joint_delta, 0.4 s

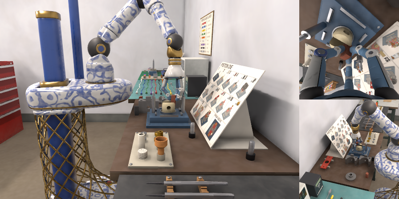R joints -10 39 -51 120 38 35 -53, 385 -240 110, -4 -15 -99, 98 -20 0, 18, tips 0 -21 145, 11 4 145, -16 8 146. Torso joints 572. Base. Camera 58 -1147 337, 22 95 -24, 97 -23 -1

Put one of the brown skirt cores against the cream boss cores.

R518509519499513491489486t500507497i496499499m508492495 B500500500
